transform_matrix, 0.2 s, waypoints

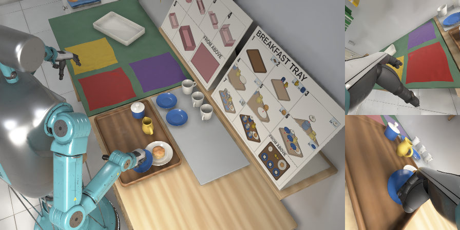R 259 -299 22, 1 0 -100, 100 0 1, 0, tips 21 44 80, 18 46 124, 6 44 75. L 413 219 201, 0 0 -100, -100 0 0, 96, tips 15 12 123, 21 -106 124, 4 -106 125. Base. Camera -337 -915 1392, 52 37 -77, 57 -82 -1
right matrix: 0.002 1.000 0.006 0.259 1.000 -0.002 0.002 -0.299 0.002 0.006 -1.000 0.022; gripper: 0.000; thumb: 0.021 0.044 0.080; index: 0.018 0.046 0.124; middle: 0.006 0.044 0.075
left matrix: 0.000 -1.000 0.000 0.413 -1.000 0.000 0.000 0.219 0.000 0.000 -1.000 0.201; gripper: 0.096; thumb: 0.015 0.012 0.123; index: 0.021 -0.106 0.124; middle: 0.004 -0.106 0.125
base: 0.000 0.000 0.000

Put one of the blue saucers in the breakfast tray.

right matrix: 0.002 1.000 0.002 0.257 1.000 -0.002 0.002 -0.299 0.002 0.002 -1.000 0.020; thumb: 0.021 0.045 0.081; index: 0.017 0.049 0.125; middle: 0.007 0.044 0.075
